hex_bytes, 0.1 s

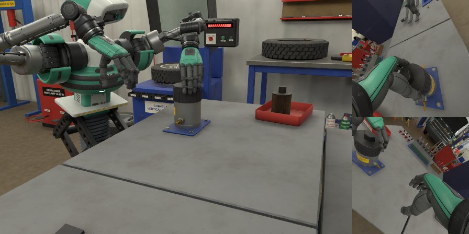R -166 164 846, 1 100 0, 97 -1 -25, 70, tips 15 4 125, 21 89 126, 4 90 125, -12 90 122, -28 91 108. L 31 219 1041, -1 100 -1, 3 1 100, 96, tips 23 12 123, 20 -106 124, 1 -102 126, -13 -97 122, -28 -97 106. Base. Camera 369, -1 30 95, 100 2 0

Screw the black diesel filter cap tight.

80080080080080080045D8008008008008008008008008008008008008008008007FC8007FA7FE8067EE0007FC8357E98037DE7F18007E07F38007D48008007DF7ED800800800
